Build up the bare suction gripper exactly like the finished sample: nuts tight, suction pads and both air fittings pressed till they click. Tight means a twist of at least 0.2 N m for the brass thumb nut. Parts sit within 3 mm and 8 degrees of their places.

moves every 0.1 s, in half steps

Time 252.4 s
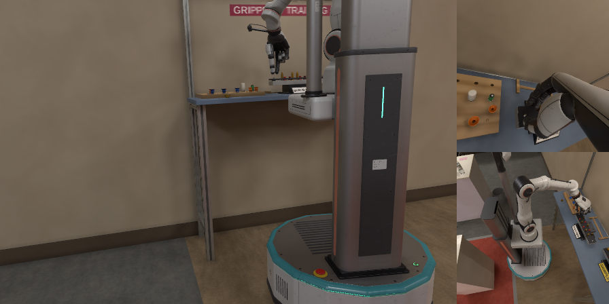C512 R558488696501600502530498595032t521540676i533593678m509593678r486557594l470555585e606384583

hold
hold
hold
R501498498500492500500t500501500i500499500m500499500
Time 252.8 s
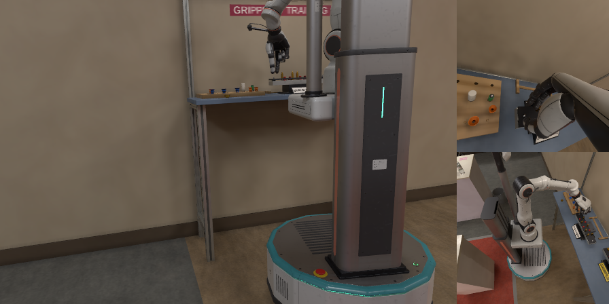C512 R558488696501600501530498595032t521540676i533593678m509593678r486557594l470555585e606384583

R501498498500484500500t500504500m500498500r500500499l500501499
R503498499502474501500t500501500m500499500r500499500l500501500
R503500499501468503500t500505499i500498499m500498499r500500499l500500499
R503500499499472502500t500499500i500499500m500501500r500500501l500500501
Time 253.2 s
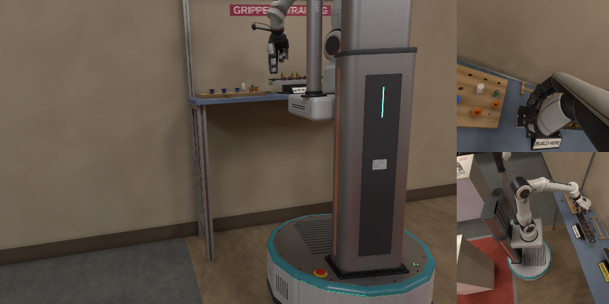C512 R558488696501600501510499599027t522543676i533591677m509591677r486557593l470556584e608383580

R503498499500476500500m500501500
R501498498502478501500i500501501
R501498498501480503500l501500500
R503498499501480503500
